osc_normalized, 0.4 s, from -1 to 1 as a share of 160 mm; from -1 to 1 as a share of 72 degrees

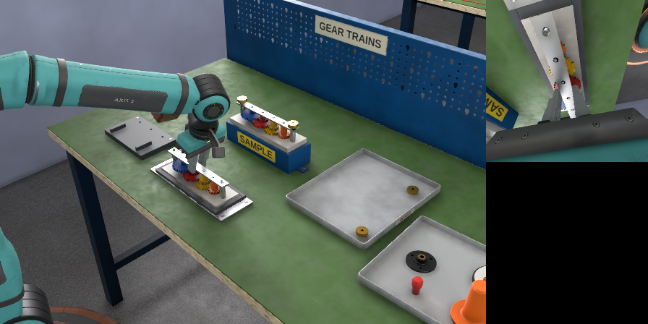R 491 -258 70, 12 28 -95, -92 40 0, 21. Camera -459 -861 834, 74 37 -56, 42 -91 -5

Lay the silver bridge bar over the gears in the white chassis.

[0.000, -0.001, -0.003, 0.000, 0.000, 0.000, 0.99]
